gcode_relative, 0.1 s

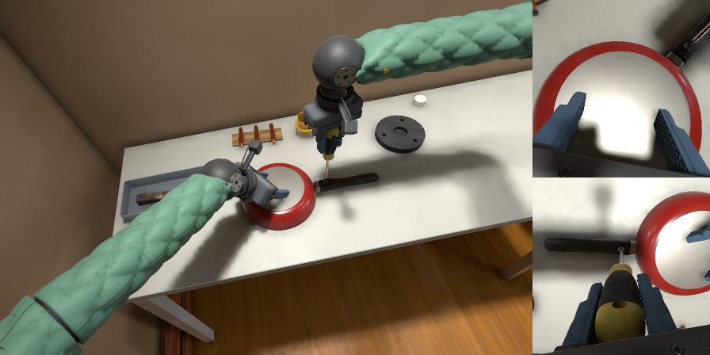R 748 -7 183, 0 0 -100, 4 100 0, 33. L 789 125 62, 18 -61 -77, -96 -29 0, 70. Base. Camera 371 284 716, 56 -19 -81, -44 -89 -10

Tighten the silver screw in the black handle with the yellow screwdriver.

T1 G91 G1 X0.4 Y0.8 Z-0.2 A0.1 B-0.1 C-12.2 S0.0
